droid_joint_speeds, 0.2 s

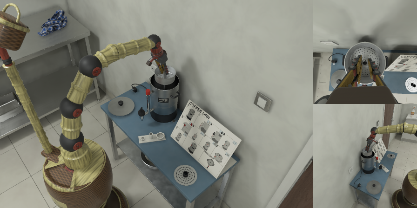R joints 12 13 16 73 0 58 0, 723 -147 394, 33 -8 -94, -21 -98 1, 20. Torso joints 104. Base. Camera -474 -905 1557, 57 39 -72, 57 -82 0

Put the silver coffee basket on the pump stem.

[0.00, -0.01, 0.04, 0.05, 0.00, -0.07, 0.00, 1.00, 0.000, 0.000, 0.000, 0.00]
